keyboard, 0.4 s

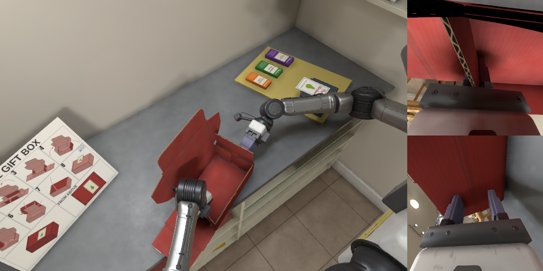R 83 790 449, -58 39 -71, 25 92 30, 50. L -82 859 256, 5 100 -3, 64 -1 77, 5. Base. Camera 880, -7 83 55, 100 8 0

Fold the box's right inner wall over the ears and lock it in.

R> a6 f1 s8 i11 l9 L> x5
